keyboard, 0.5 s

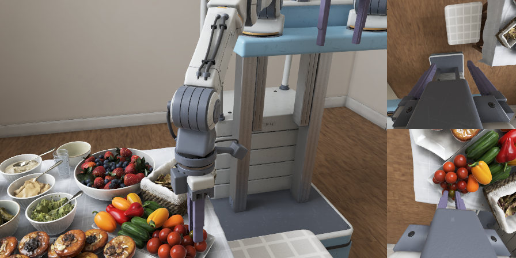R 2 443 502, 0 100 0, -30 0 95, 17. L 332 151 803, 0 100 0, -98 0 -22, 80. Camera 491, 0 42 91, 100 0 0

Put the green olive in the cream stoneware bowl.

R> a1 r31 x2
